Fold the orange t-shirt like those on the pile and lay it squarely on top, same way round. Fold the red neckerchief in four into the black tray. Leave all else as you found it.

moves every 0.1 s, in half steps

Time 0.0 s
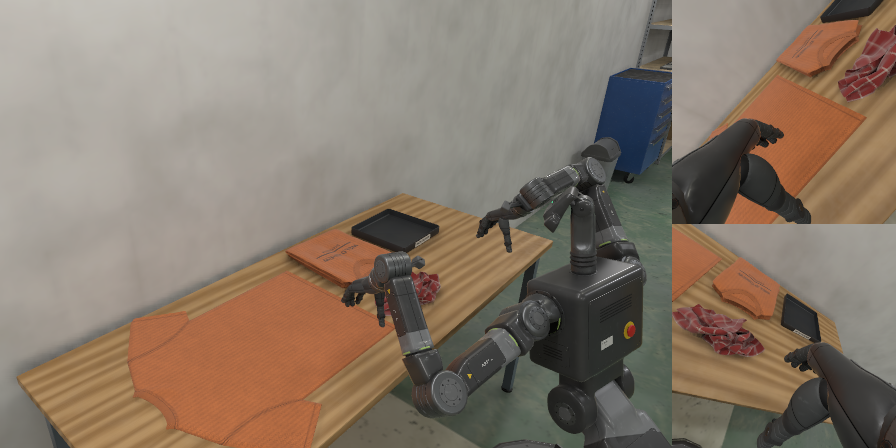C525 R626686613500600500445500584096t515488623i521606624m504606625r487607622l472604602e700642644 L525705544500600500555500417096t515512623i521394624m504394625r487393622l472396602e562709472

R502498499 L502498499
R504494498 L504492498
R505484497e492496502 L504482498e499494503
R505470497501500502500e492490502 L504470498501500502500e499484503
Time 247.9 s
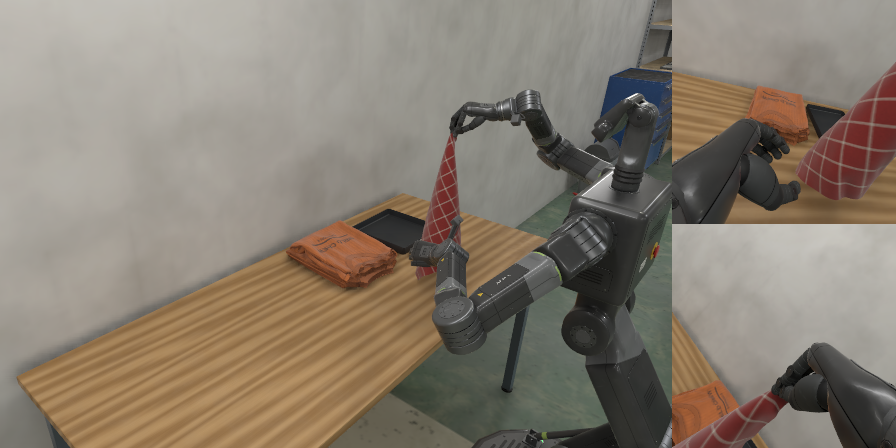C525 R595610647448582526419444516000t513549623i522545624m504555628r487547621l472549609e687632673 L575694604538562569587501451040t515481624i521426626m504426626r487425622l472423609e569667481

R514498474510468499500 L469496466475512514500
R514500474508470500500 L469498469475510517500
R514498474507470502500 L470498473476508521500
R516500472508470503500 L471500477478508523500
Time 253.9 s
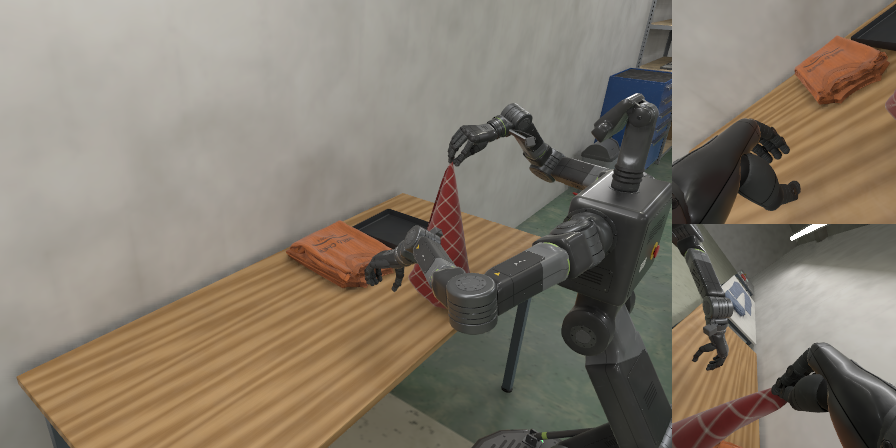C525 R589623615442581498434451443000t512549623i522545624m504556629r487547621l472549609e680642670 L538696565498599512574509434040t515481624i521426626m504426626r487425622l472423609e571644465

R461550457502494493500 L473496441496500504500
R460552456502494493500 L475496442496500504500
R460554456500494494500 L477496442496500504500
R461554457500494494500 L480498445496498504500
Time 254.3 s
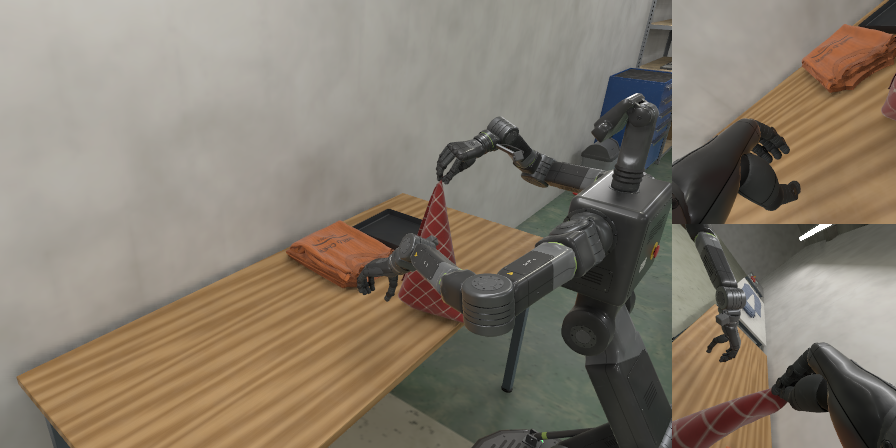C525 R580634606446584497434455440000t512549623i522545624m503556629r487547621l472549609e671646665 L532696553495600509574509433040t515481624i521426626m504426626r487425622l472423609e576639458

R461556457500494492500 L481498450496498504500
R464556457500496492500 L481498452496500504500
R464558457500496492500 L480498454
R464556460499496493500 L481496455
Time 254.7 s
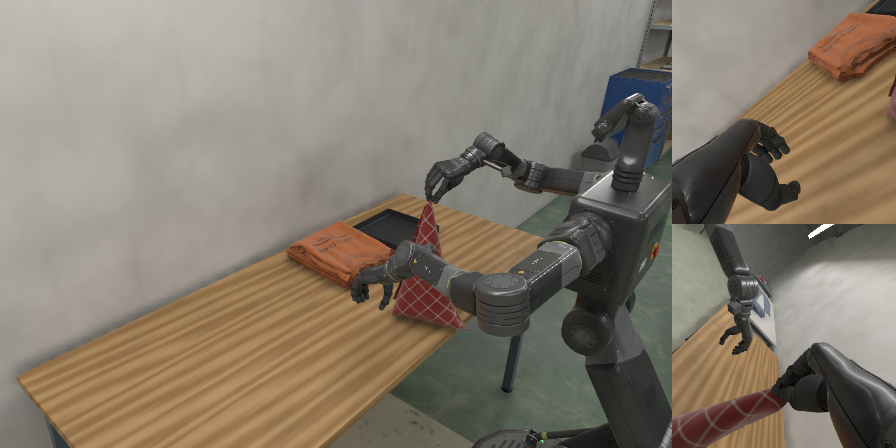C525 R572646597451587495433459438000t512549623i522545624m503556629r487547621l472549609e664650659 L528696543493600506574509433040t515481624i521426626m504426626r487425622l472423609e581635453

R465558461498496491500 L482496457
R466558463499498490500 L485498460
R468558464499498490500 L488498463
R472556466500498492500 L489498467
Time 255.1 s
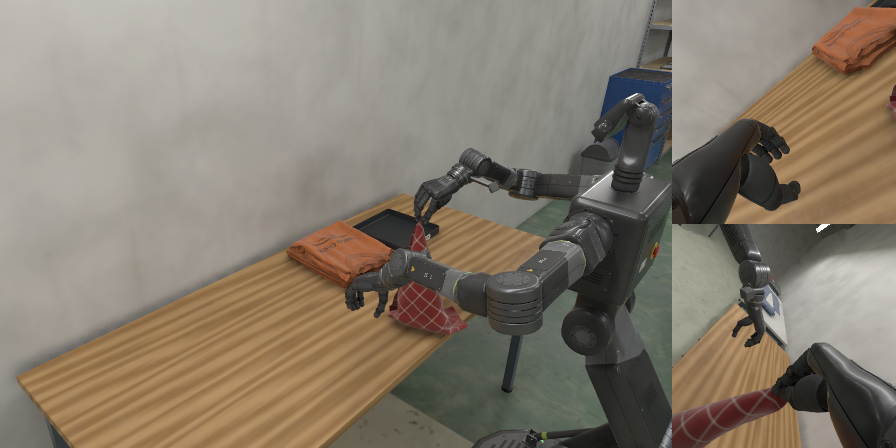C525 R565659589458590493432464436000t512549623i522545624m503556629r487547621l472549609e657654653 L524696534493600506574509433040t515481624i521426626m504426626r487425622l472423609e585632450

R477544475499498493500 L490496474
R485532481499498496500 L495498483
R495516491 L499496490
hold
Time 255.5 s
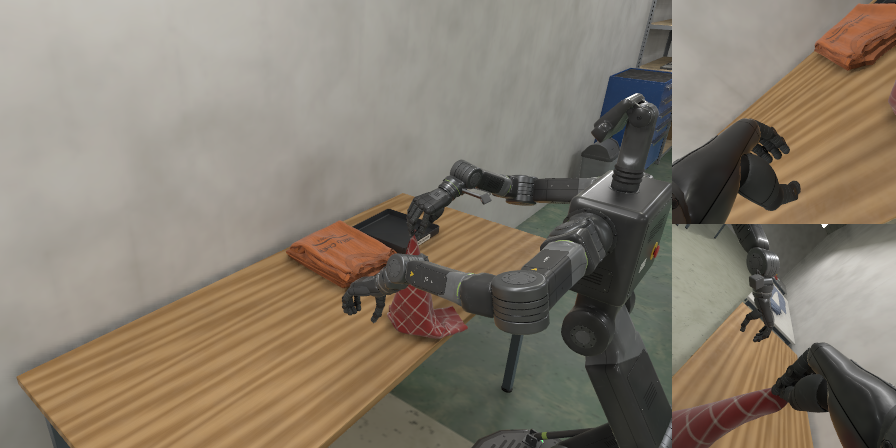C525 R561666584461592493431466436000t512549623i522545624m503556629r487547621l472549609e654657649 L522696530493600506574509433040t515481624i521426626m504426626r487425622l472423609e587631448

hold
L503498503
hold
hold
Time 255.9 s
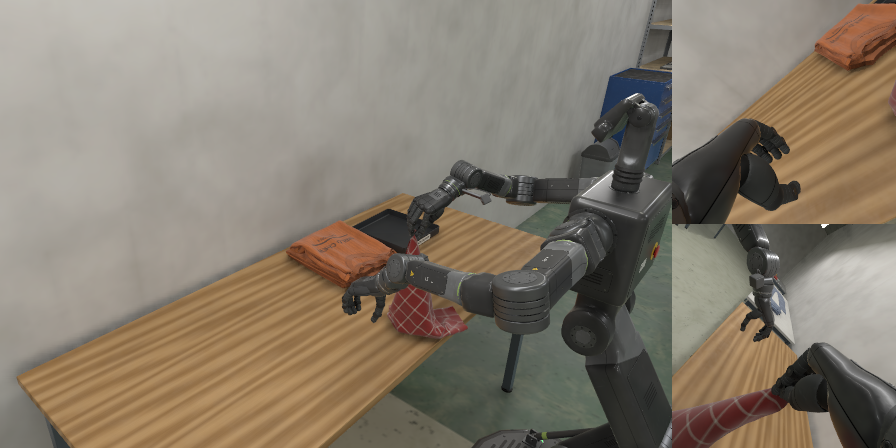C525 R561666585461592493431466436000t512549623i522545624m503556629r487547621l472549609e654657649 L522696530493600506574509433040t515481624i521426626m504426626r487425622l472423609e587631448

hold
R503498500
hold
hold
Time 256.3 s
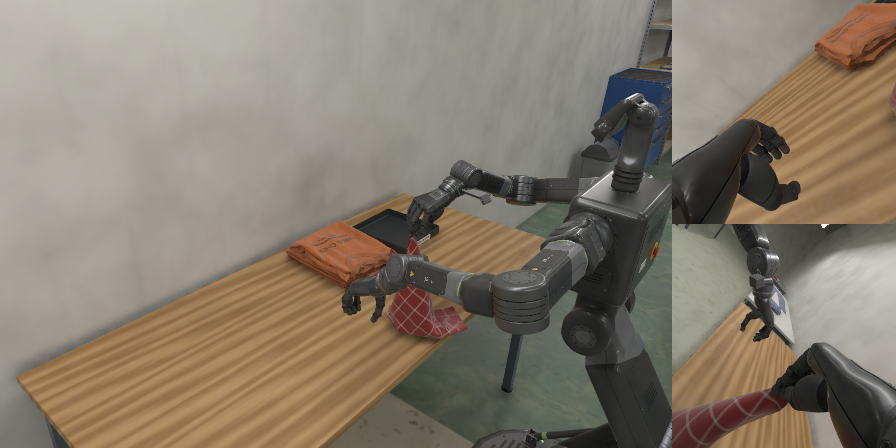C525 R561666585461592493431466436000t512549623i522545624m503556629r487547621l472549609e654657649 L522696530493600506574509433040t515481624i521426626m504426626r487425622l472423609e587631448

hold
hold
hold
hold
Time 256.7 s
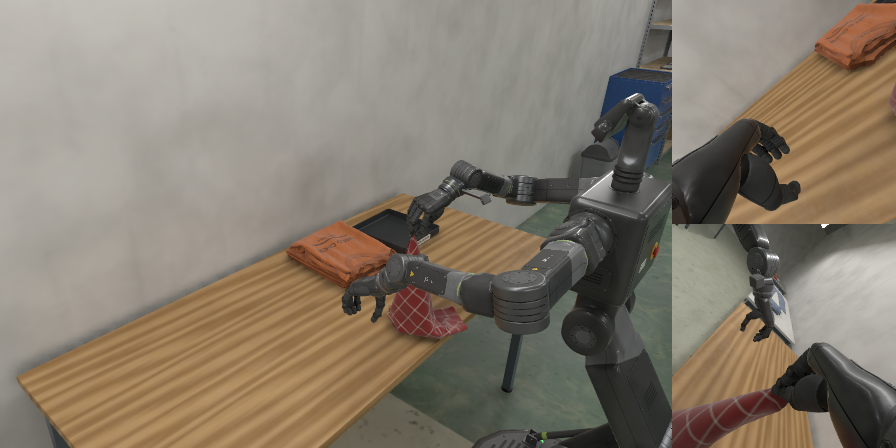C525 R561666584461592493431466436000t512549623i522545624m503556629r487547621l472549609e654657649 L522696530493600506574509433040t515481624i521426626m504426626r487425622l472423609e587631448

hold
hold
hold
R485506511500502497500
R466514520499506496500
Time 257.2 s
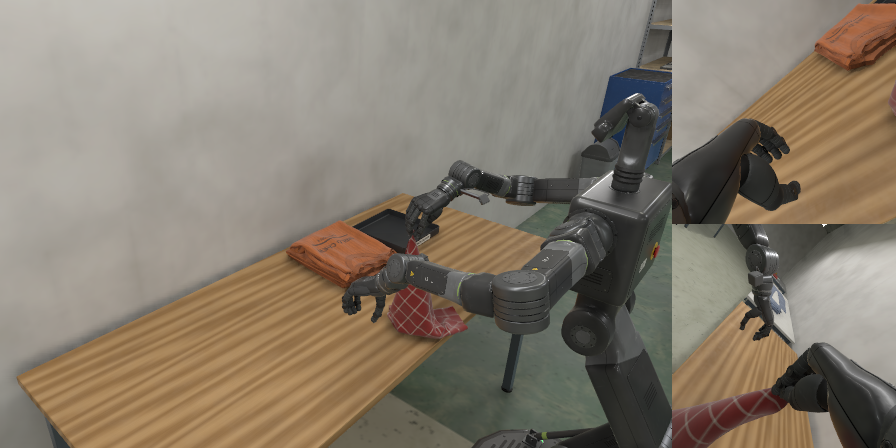C525 R559667586462592493430467436000t512549623i522545624m503556629r487547621l472549609e654657648 L523696530493600506574509433040t515481624i521426626m504426626r487425622l472423609e587631448

R455518525499508496500
R455518525500506497500
R455518525500506497500e480488481
R459516523499506496500e481478485
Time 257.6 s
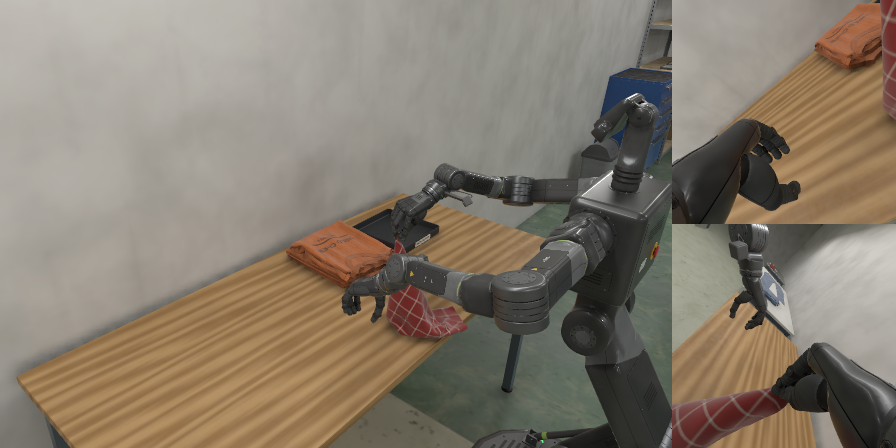C525 R550672590465593494427469440000t512549623i522545624m503556629r487547621l472549609e650656644 L522696530493600506574509433040t515481624i521426626m504426626r487425622l472423609e587631448

R477508516500506497500
R494502508
hold
hold
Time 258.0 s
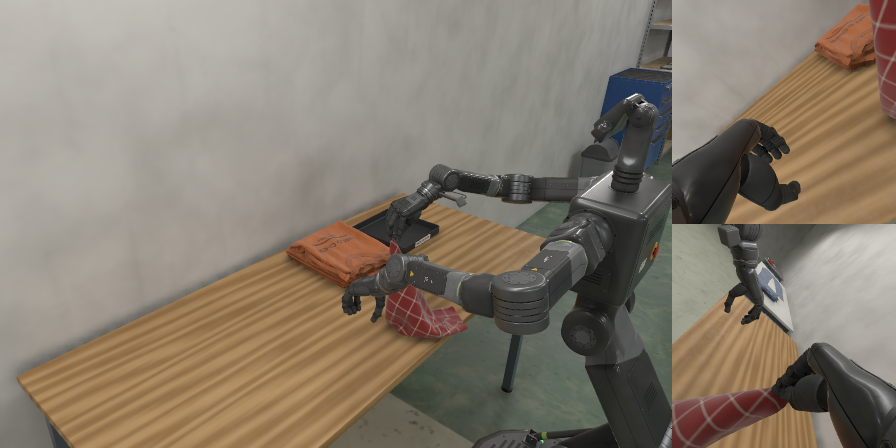C525 R548673592466594495425469441000t512549623i522545624m503556629r487547621l472549609e649654643 L522696530493600506574509433040t515481624i521426626m504426626r487425622l472423609e587631448

hold
hold
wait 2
B500503500
B500511500
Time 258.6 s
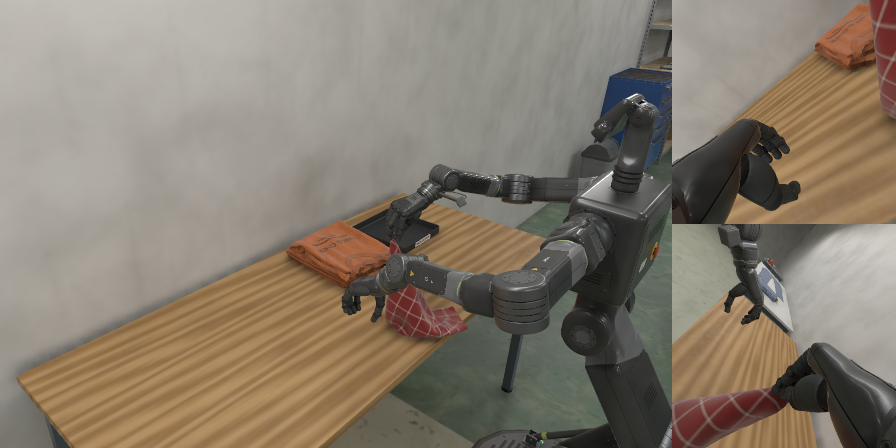C525 R547673592465594495425469441000t512549623i522545624m503556629r487547621l472549609e649654643 L522696530493600506574509433040t515481624i521426626m504426626r487425622l472423609e586631448

B500522500
B500532500
R495498491 B500540501
B500546501
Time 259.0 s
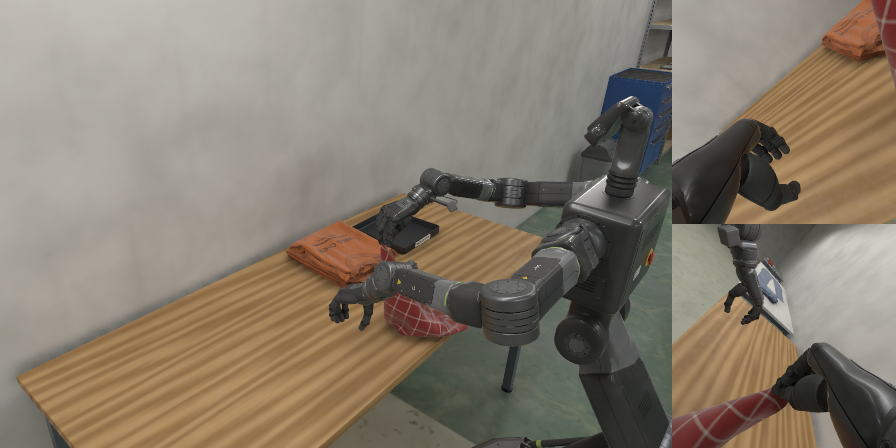C525 R537673581466594495425469441000t512549623i522545624m503556629r487547621l472549609e640654634 L513696519493600506574509434040t515481624i521426626m504426626r487425622l472423609e578631439

B500551500
B500554500
B500554500
B500551501
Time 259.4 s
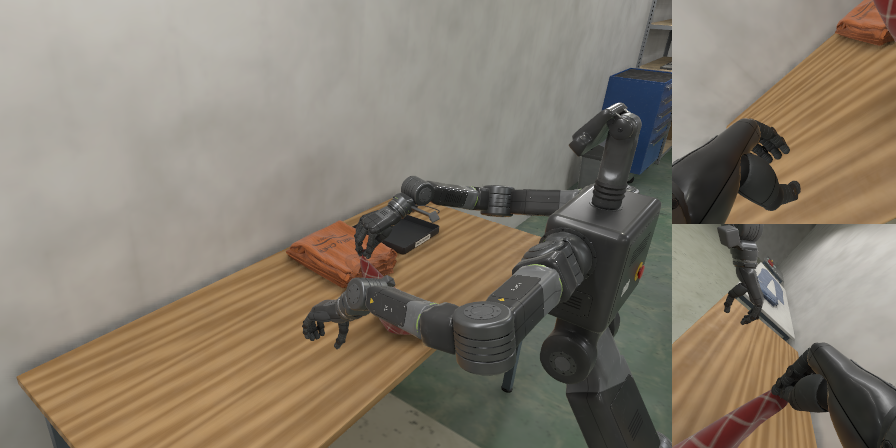C525 R522673564466594495425470441000t512549623i522545624m503556629r487547621l472549609e625654617 L497696502493600506574509434040t515481624i521426626m504426626r487425622l472423609e564631422

B500547501
B500542501
B500534500
B500525500
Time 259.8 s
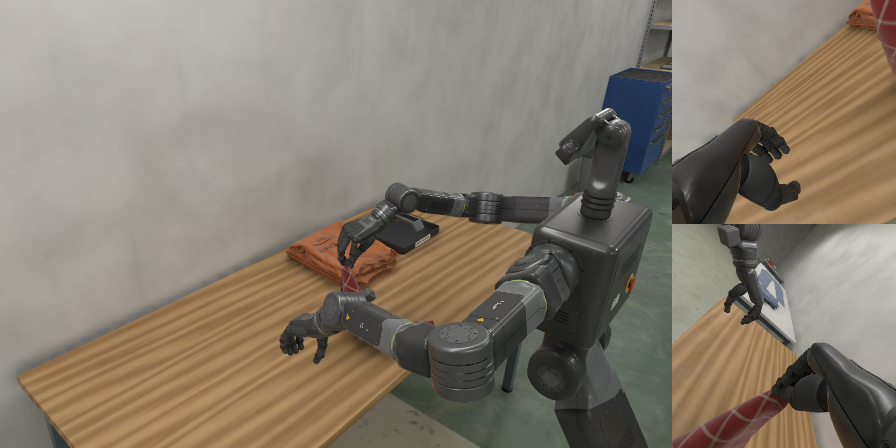C525 R511673551466594495425470441000t512549623i522545624m503556629r487547621l472549609e614654605 L487696489493600506574509434040t515481624i521426626m504426626r487425622l472423609e552631409

B500514500
hold
hold
hold
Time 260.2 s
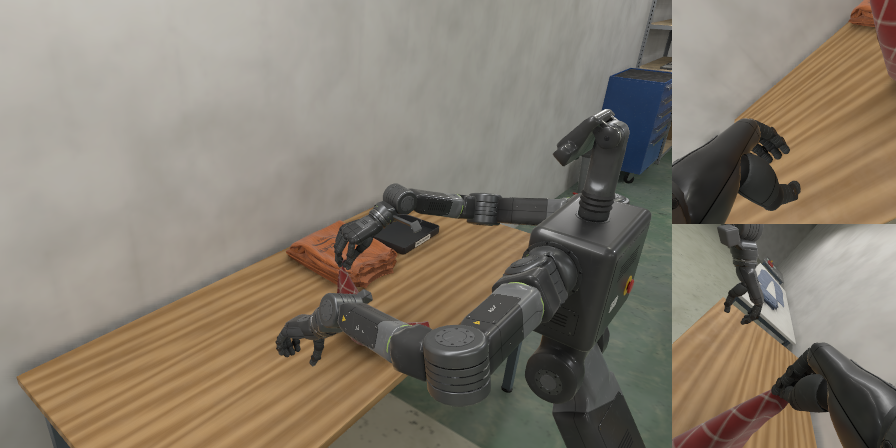C525 R511672550465594495425469441000t512549623i522545624m503556629r487547621l472549609e612654602 L486696488493600506574509434040t515481624i521426626m504426626r487425622l472423609e550631406

hold
hold
hold
hold
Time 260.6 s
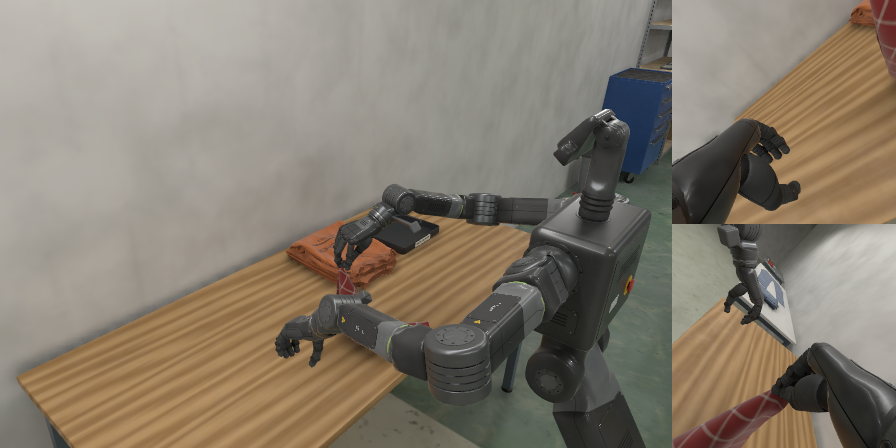C525 R510673549466594495425470441000t512549623i522545624m503556629r487547621l472549609e611654601 L485696488493600506574509434040t515481624i521426626m504426626r487425622l472423609e550631406

hold
hold
hold
hold
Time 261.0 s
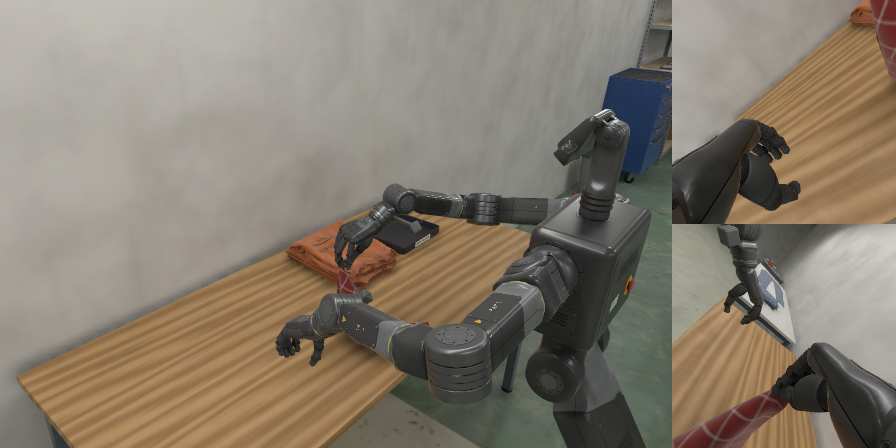C525 R510672550466594495425469441000t512549623i522545624m503556629r487547621l472549609e611654602 L485696488493600506574509434040t515481624i521426626m504426626r487425622l472423609e550631406

R498512491e493492495
R492526485500500497500e490486492
R487546477e485482486
R483558472500500497500e481484479
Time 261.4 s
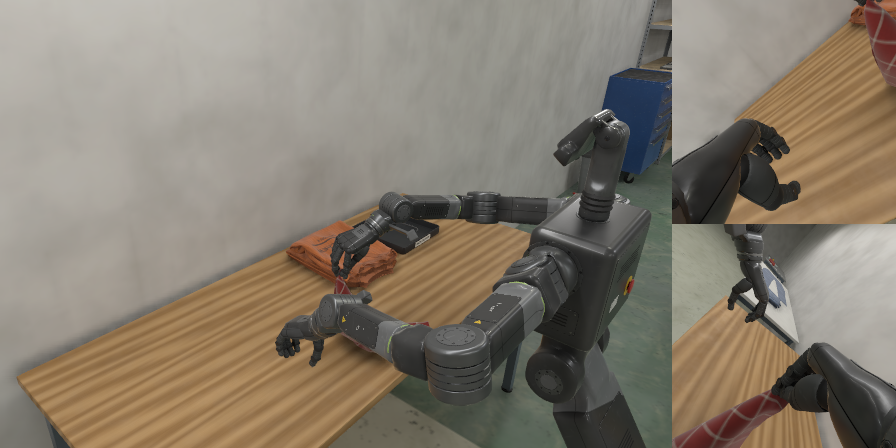C525 R508680546467594495425471441000t512549623i522545624m503556629r487547621l472549609e610652601 L485696488493600506574509434040t515481624i521426626m504426626r487425622l472423609e550631406

R483568469502498496500e476486470
R483572469500498494500e476494465
R485574471499500496500t506517492i497491495m502487493e478512461
R487578474499500496500t506521490i497489495m502486493e482530457
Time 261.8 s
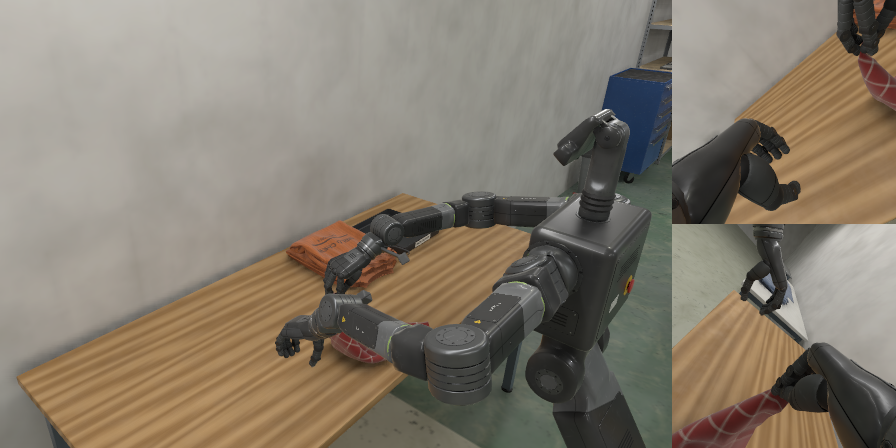C525 R504695540471595495424474440000t512550622i522544623m503556629r487547621l472549609e606651594 L485696488493600506574509434040t515481624i521426626m504426626r487425622l472423609e550631406

R490578477t506519491i497490495
R493578480499500499500t505512495i498494498m502488494
R494580481496500498500
R494580481
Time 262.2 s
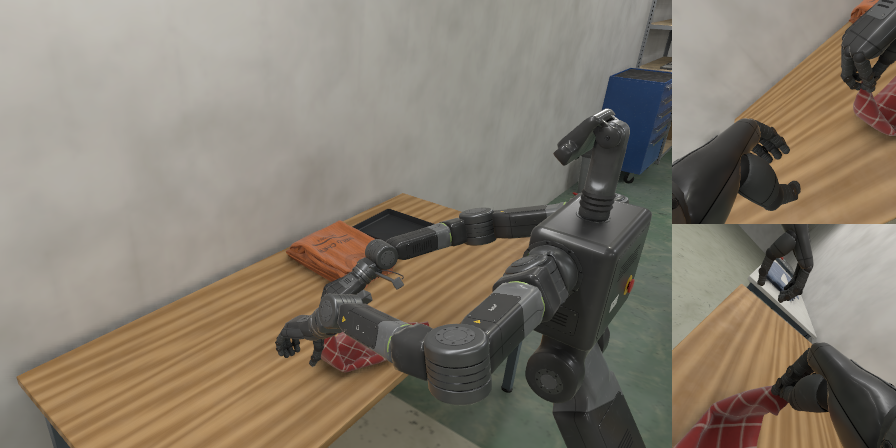C525 R502711536473596493424474441000t512550623i523545624m503556629r487547621l472549609e604660586 L485696488493600506574509434040t515481624i521426626m504426626r487425622l472423609e550631406

R495576483496498498500
R498574486
R499560490499500499500
R502542493499500499500
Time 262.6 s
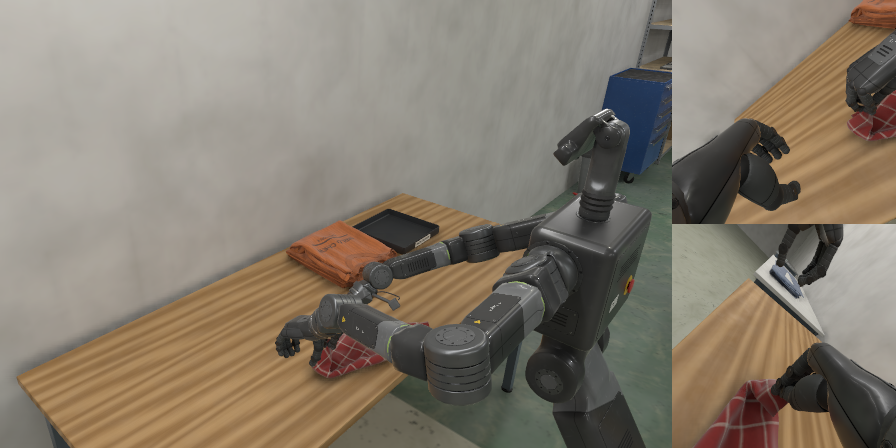C525 R501725533474596491424474440000t512550623i523544624m503556629r487547621l472549609e604668576 L485696488493600506574509434040t515481624i521426626m504426626r487425622l472423609e550631406

R503522497
hold
hold
hold
hold
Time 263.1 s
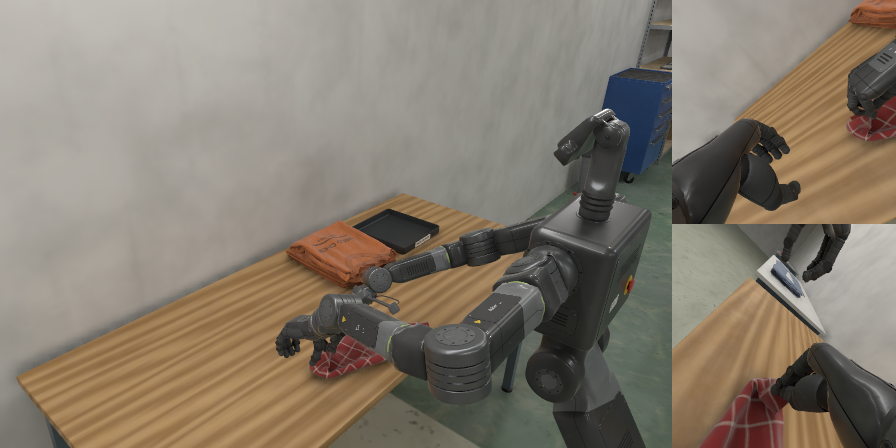C525 R501728533475596491424474440000t512550623i523544624m503556629r487547621l472549609e604670573 L485696488493600506574509434040t515481624i521426626m504426626r487425622l472423609e550631406

R503494500
R503492500t504503498i498500499m501495495r499506501l499506501
R503490500t503485502i500513503m500509499r499515501l498517501
R503490500t503474502i499524502m501514497r499523501l500524500
